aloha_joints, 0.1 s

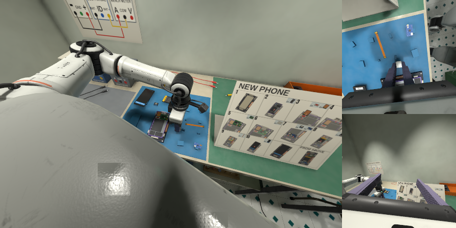R joints 9 46 65 137 -61 84 17, 315 -279 470, 69 72 -7, 67 -67 -31, 128. L joints 78 47 -95 117 -104 82 -1, 382 177 33, 0 0 -100, -96 -30 0, 19. Torso joints 387. Base. Head 35 53. Camera 130 42 524, 49 34 -80, 58 -82 0
[1.356, 0.814, -1.652, 2.050, -1.814, 1.431, -0.011, 0.15, 0.164, 0.807, 1.128, 2.394, -1.069, 1.473, 0.296, 1.00, 0.387, 0.000, 0.000, 0.000, 0.613, 0.933]

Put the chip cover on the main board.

[1.399, 0.903, -1.617, 2.077, -1.754, 1.465, -0.067, 0.13, 0.165, 0.808, 1.128, 2.395, -1.069, 1.472, 0.297, 1.00, 0.387, 0.000, 0.000, 0.000, 0.611, 0.932]
